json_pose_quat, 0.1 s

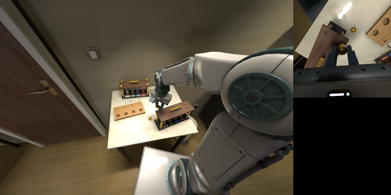R 380 170 196, 0 -1 -100, 34 94 -1, 24. Base. Head 13 48. Camera 1 167 693, 65 15 -74, 22 -98 0
{"arm": {"position": [0.380, 0.170, 0.196], "rotation": [0.001, -0.172, -0.985, 0.003], "gripper": 0.024}, "base": [0.000, 0.000, 0.000], "head": [0.219, 0.836]}

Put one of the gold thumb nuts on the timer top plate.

{"arm": {"position": [0.380, 0.169, 0.192], "gripper": 0.021}}
